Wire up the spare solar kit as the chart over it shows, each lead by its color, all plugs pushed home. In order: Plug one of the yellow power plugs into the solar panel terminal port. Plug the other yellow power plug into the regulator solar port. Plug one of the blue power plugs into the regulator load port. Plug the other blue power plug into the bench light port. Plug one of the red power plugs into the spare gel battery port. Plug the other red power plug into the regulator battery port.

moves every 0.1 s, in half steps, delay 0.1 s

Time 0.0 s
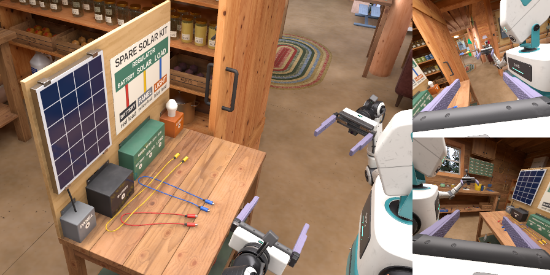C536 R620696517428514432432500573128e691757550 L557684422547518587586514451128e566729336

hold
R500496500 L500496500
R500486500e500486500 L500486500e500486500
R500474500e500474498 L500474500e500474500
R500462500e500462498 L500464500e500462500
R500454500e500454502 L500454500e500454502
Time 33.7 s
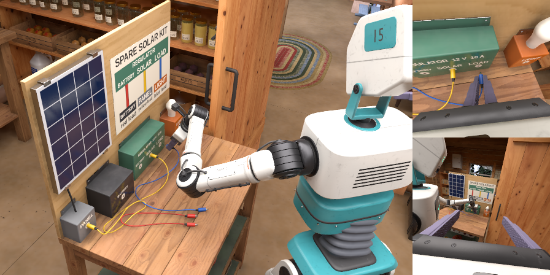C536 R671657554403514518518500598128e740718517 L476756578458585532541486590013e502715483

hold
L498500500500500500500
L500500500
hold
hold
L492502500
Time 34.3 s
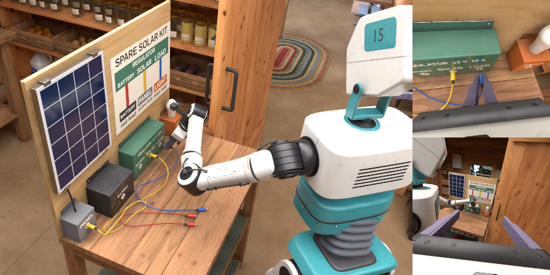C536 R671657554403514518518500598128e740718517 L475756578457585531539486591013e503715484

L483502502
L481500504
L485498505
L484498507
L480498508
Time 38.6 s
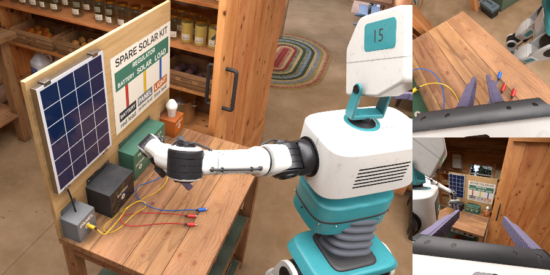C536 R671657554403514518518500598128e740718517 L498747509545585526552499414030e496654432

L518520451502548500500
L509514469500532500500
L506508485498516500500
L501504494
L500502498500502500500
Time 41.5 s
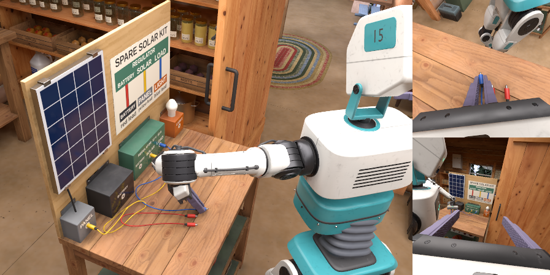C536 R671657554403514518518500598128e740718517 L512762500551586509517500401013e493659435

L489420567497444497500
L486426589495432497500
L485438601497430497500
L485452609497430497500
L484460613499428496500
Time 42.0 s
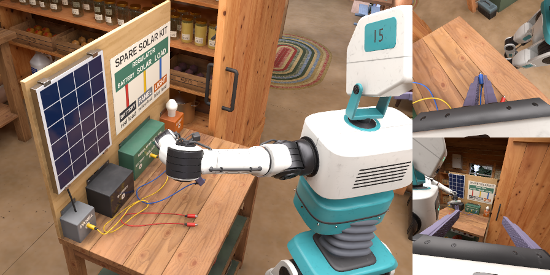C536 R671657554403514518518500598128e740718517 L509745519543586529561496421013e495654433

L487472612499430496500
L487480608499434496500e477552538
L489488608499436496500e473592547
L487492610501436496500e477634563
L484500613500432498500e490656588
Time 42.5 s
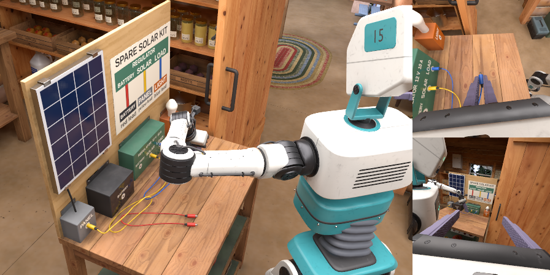C536 R671657554403514518518500598128e740718517 L506737552519586548597491478013e488675447

L483506617500428498500e508648617
L486512622502428499500
L487520620502428499500
L488526616502428499500
L489532610502432499500
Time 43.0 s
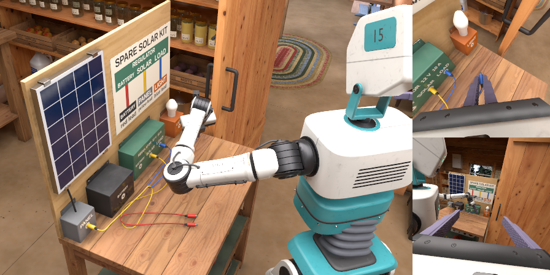C536 R671657554403514518518500598128e740718517 L502740583489585551590487542013e496705482

L489536600504438499500
L488536588504444501500
L487538575502450500500e559500592
L483538564502456500500e548480579
L480532551503464503500e537472562
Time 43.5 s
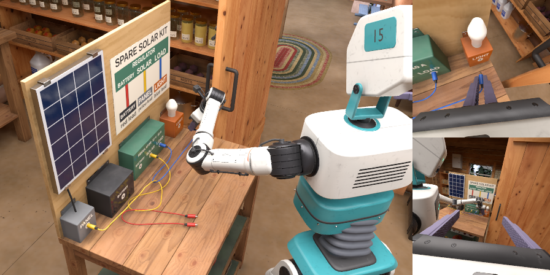C536 R671658554403514518518500598128e740718517 L499749606467585541558484580013e510709506

L477526538503472503500e528470548
L478518524502482500500e518476531
L483508512e507484516
L491502504e499492504
hold
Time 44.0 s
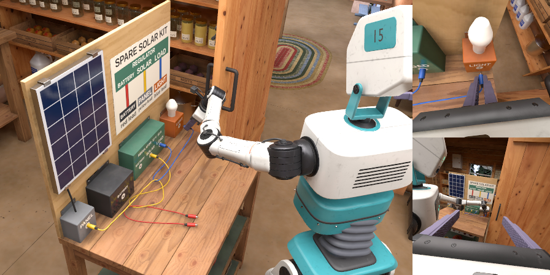C536 R671657554403514518518500598128e740718517 L493756615458584534539482591013e517702517

L498500500
hold
hold
L493500503
L485500503
L485500505e497486505
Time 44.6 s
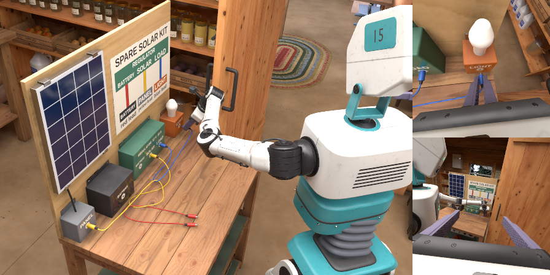C536 R671657554403514518518500598128e740718517 L492756615458584534539483591013e517701517

L484500507e497482505
L484500507e499486506
L482498506
L477498509
L473498510
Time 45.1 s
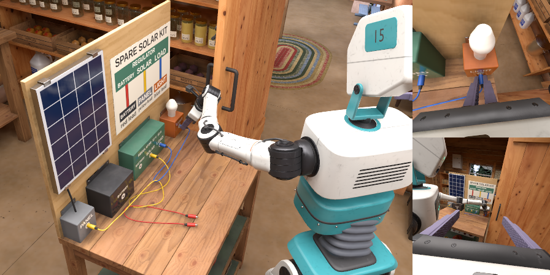C536 R671657554403514518518500598128e740718517 L489756616460585533539483591013e517698519

L473498510
hold
hold
L489500504
L496502501503500507517
L496502499
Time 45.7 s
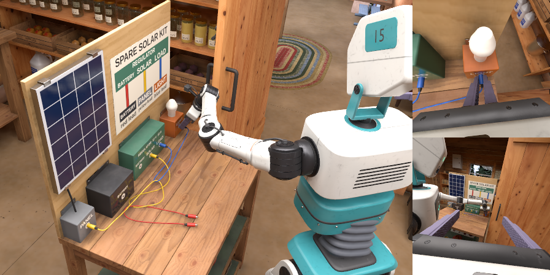C536 R671657554403514518518500598128e740718517 L488756617460585533539483591013e517698519

hold
hold
hold
hold
hold
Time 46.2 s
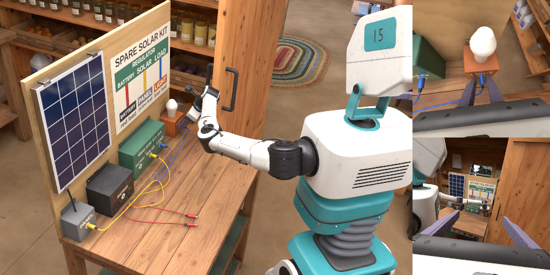C536 R671657554403514518518500598128e740718517 L488756617458584534539483590030e517698519

L511484480500504500500
L522470458500512500500
L519468435498530500500
L515474417496548501500
L512478402496560501500
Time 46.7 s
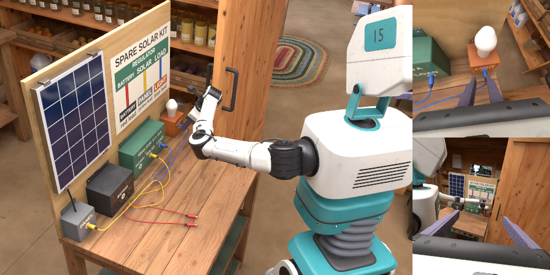C536 R671657554403514518518500598128e740718517 L491751609462584539549483585030e507700508

L511482390496568501500
L509484381496574501500
L508488377495576503500
L506492376497576503500
L506494378498576501500
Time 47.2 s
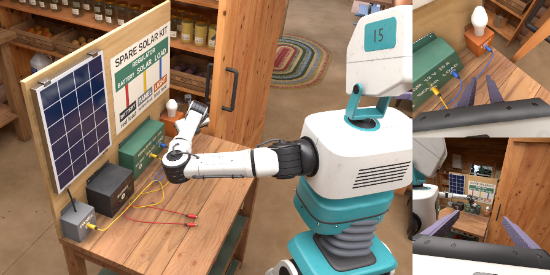C536 R671657554403514517518500598128e740718517 L493746575491585553594489534030e488687462

L503494382498572501500
L501494387500570502500
L500498391500568502500
L497498390500568502500
L497500387501570502500
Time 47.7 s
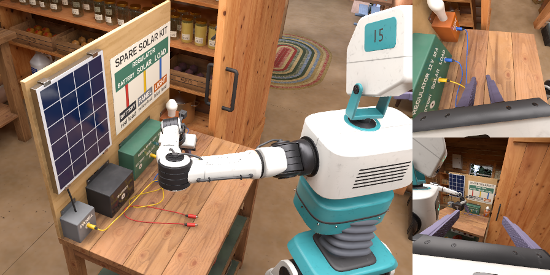C536 R671657554403514518518500598128e740718517 L494745547519585549597492476030e490670442

L499502381501574502500e517470463
L500504377501576502500e513484472
L498506374503576503500
L496510374503578503500
L498514376502576500500
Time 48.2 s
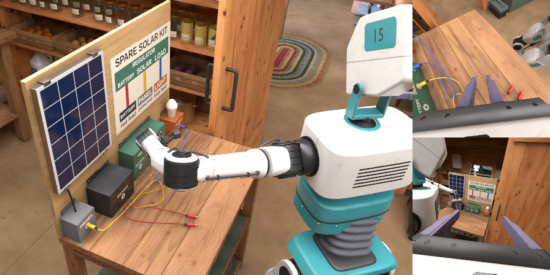C536 R671657554403514518518500598128e740718517 L493746515543586529560497420030e494661432

L498516383502572500500
L499518399502562500500
L498520418502552500500
L498516444500536500500
L499510469500518500500
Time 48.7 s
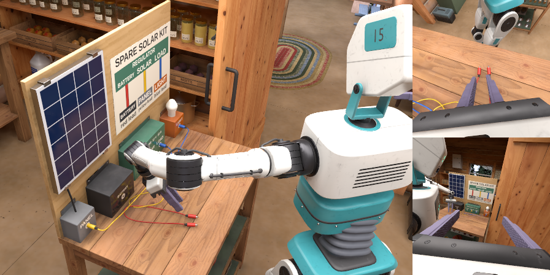C536 R671657554403514518518500598128e740718517 L492750486552586502503500400030e495659430

L501506488500508500500
hold
hold
hold
L519504498500496500500
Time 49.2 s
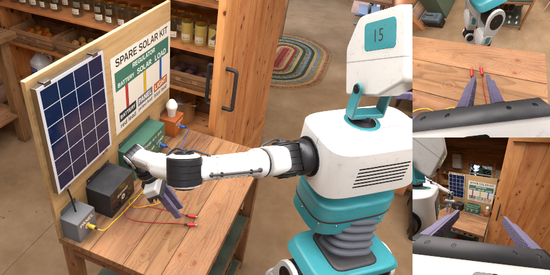C536 R671657554403514518518500598128e740718517 L492752482552586497494501400030e495659430

L538510496500494500500
L544522498500494502500
L540534497498492500500
L527544498498494500500
L516550500500496500500
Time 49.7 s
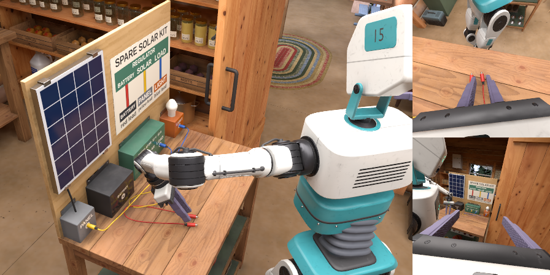C536 R671657554403514518518500598128e740718517 L501757482551586499498500400030e497656428

L508540500
L502524499
L500512500
hold
L498500500
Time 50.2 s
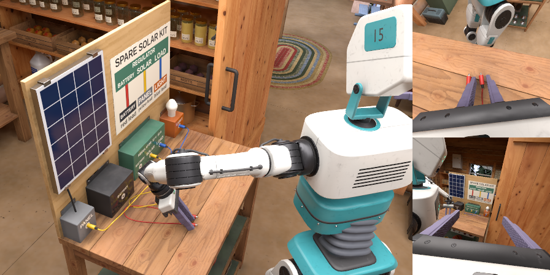C536 R671657554403514518518500598128e740718517 L503765481552586500500500400030e495659431

L498500500500500500470
hold
hold
hold
hold
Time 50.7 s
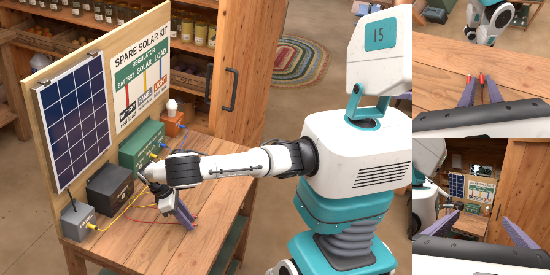C536 R671657554403514518518500598128e740718517 L503766481552586500500500400024e495659431

hold
hold
hold
L498478501500494500500
L491458504500484500500
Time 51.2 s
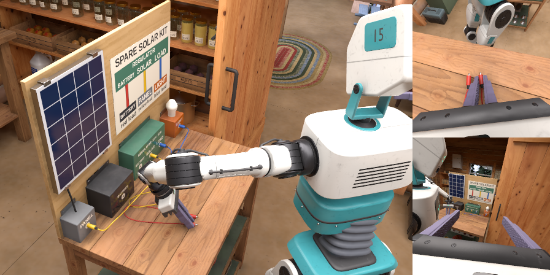C536 R671657554403514518518500598128e740718517 L503764482552586501502500400013e496658430

L480452508500458500500e527470463
L469454509500432500500
L458460513502420500500
L449470515502416500500
L445480518502416500500
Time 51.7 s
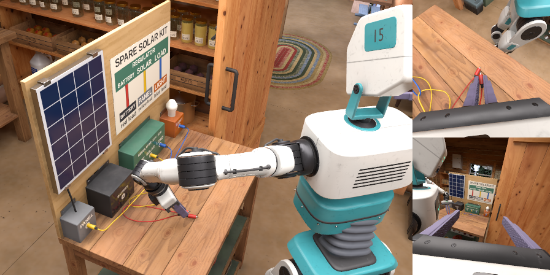C536 R671657554403514518518500598128e740718517 L495753484544586527552500415013e503650421

L440486519502418500500
L440492519502418500500
L441498517500416502500
L441500517500416502500
L440502519500418502500
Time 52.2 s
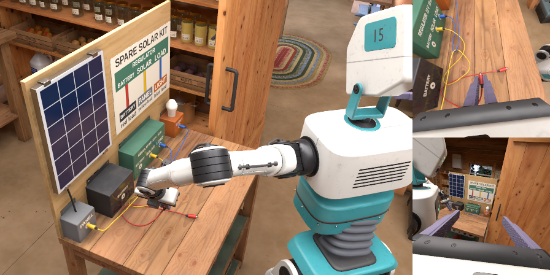C536 R671657554403514518518500598128e740718517 L477751490507586551599501485013e511641417

L440506519501418502500
L441508517501416502500
L441508517500418502500
L444510520500420500500
L446512518500422502500e469478618
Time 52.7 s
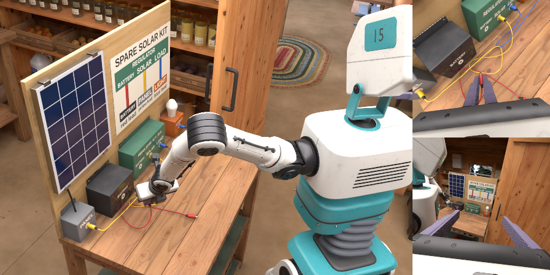C536 R671657554403514518518500598128e740718517 L461753495469586541581502559013e505630438

L447512515500424502500e475488617
L454512512500434502500e482496607
L460508513500450500500
L473506508500472500500
L484502507500490500500
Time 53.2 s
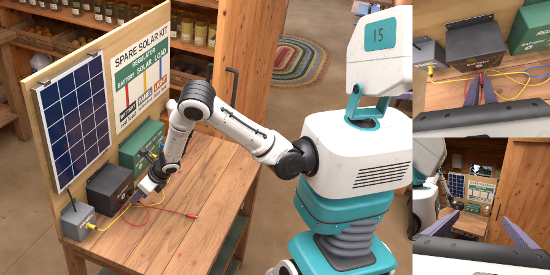C536 R671657554403514518518500598128e740718517 L450756499452586519540502592013e501628464

hold
L498500501
hold
hold
L493500504
L484500509
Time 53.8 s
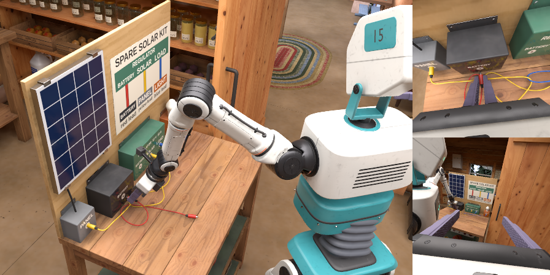C536 R671657554403514518518500598128e740718517 L449756499452586518539502592013e501629464

L482500508
L485500505
L485500505
L480496508
L477496511
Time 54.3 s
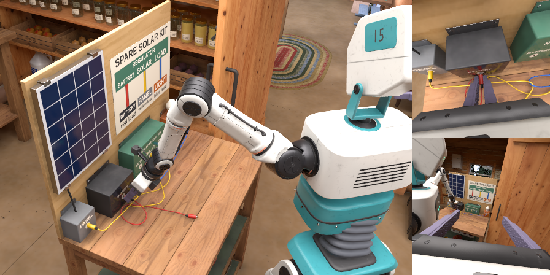C536 R671657554403514518518500598128e740718517 L445756501453586518539502592013e501629468

L473496512
L475496511
hold
hold
hold
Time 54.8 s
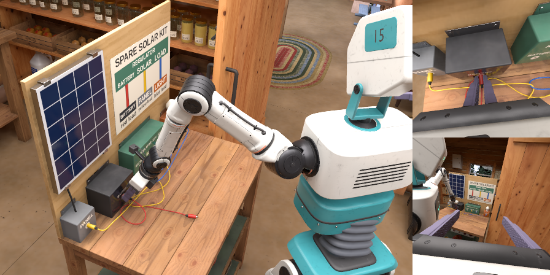C536 R671657554403514518518500598128e740718517 L444756501454587518539502592013e501630470

L491498504
L498500501501500504517
L498500501501500504500
hold
hold
hold
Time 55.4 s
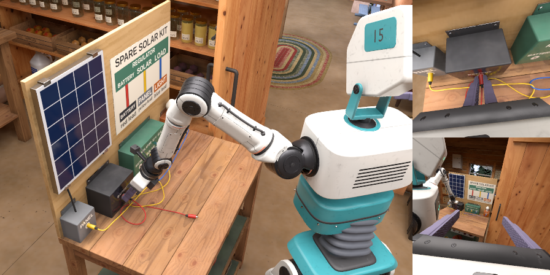C536 R671657554403514518518500598128e740718517 L444756502452586518539503592021e500630469

hold
hold
hold
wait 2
L518484494500506500500
L535468490500516500500
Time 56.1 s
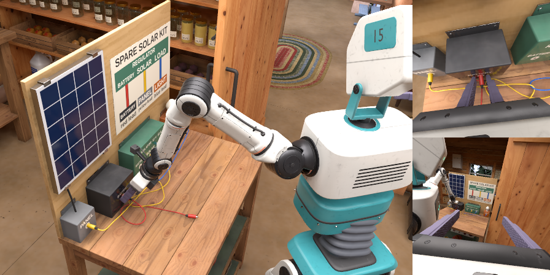C536 R671657554403514518518500598128e740718517 L444756502452586518540503592030e501629467

L542462489502544500500
L542470489500572500500
L545482490500584498500
L549486491500584498500
L549486493500584498500
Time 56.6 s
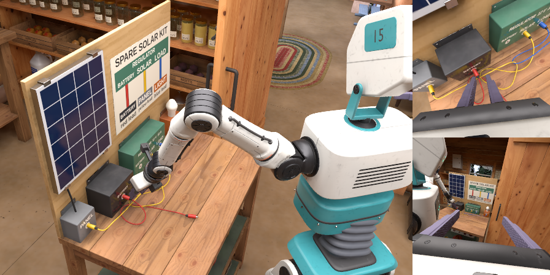C536 R671657554403514517518500598128e740718517 L454748499466585539577502563030e505627443

L551488493500586498500e510538428
L549490493500586500500
L551492493500586500500
L551496493499584498500
L553500494499584498500
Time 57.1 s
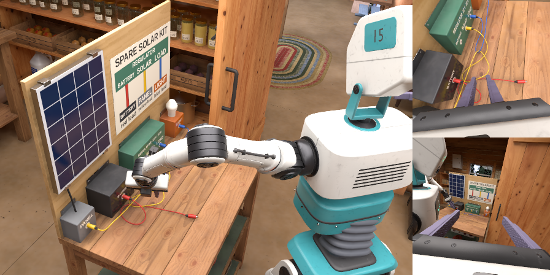C536 R671657554403514517518500598128e740718517 L468745496505585552599502487030e507637425

L553502494499586498500
L551504493499586498500
L551508493500584500500
L551512493500584500500
L549514493498582500500
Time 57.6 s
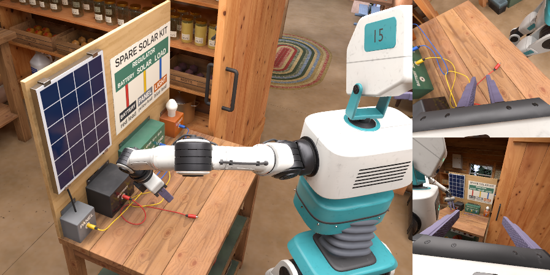C536 R671657554403514518518500598128e740718517 L484746494543586528553501415030e498650430

L543518493498576500500
L534520494498566500500
L526520496498554500500
L515514497500536500500
L508508500500518500500
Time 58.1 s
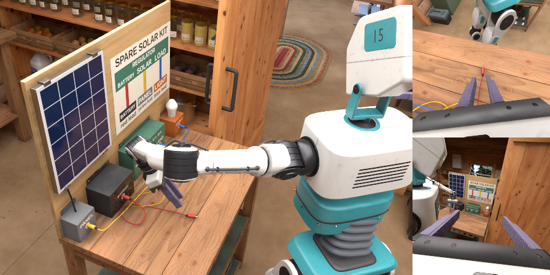C536 R671657554403514518518500598128e740718517 L493751493551586496493500400030e492660437

L504502501500508500500
hold
L500500500
hold
L502500499
L519506498
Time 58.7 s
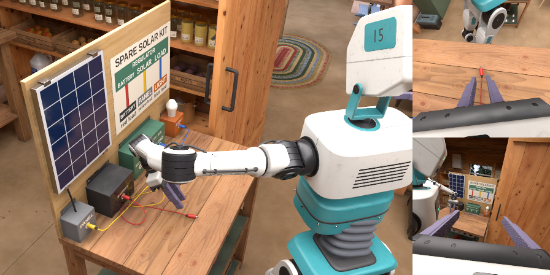C536 R671657554403514518518500598128e740718517 L494752492551586493487500401030e492661438

L534512495
L538522494500502500500
L534534495
L525546498
L515550497
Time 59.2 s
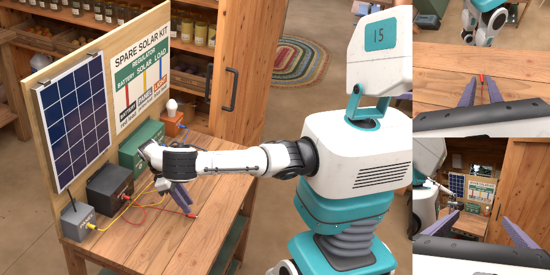C536 R671657554403514518518500598128e740718517 L501757491551586493486500401030e492660437

L507540497
L502524500
L500512500
L500504500
hold
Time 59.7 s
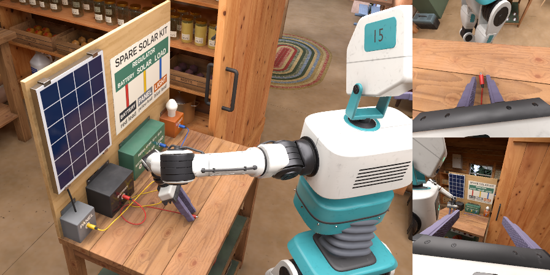C536 R671657554403514518518500598128e740718517 L503766491551586493486500401030e491664439

L500498500500500500470
hold
L500500500
hold
hold
hold
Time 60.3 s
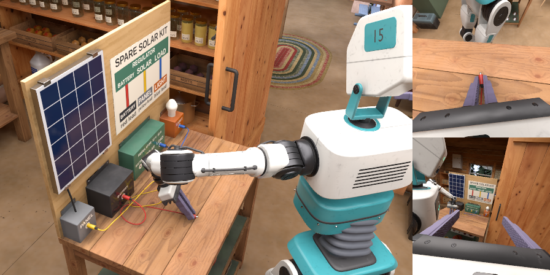C536 R671657554403514518518500598128e740718517 L503766491551586493486500401012e491664439

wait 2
L497480503500496500500
L494460509500488500500
L485452519500462500500
L478454532498436500500
L470460540498422500500
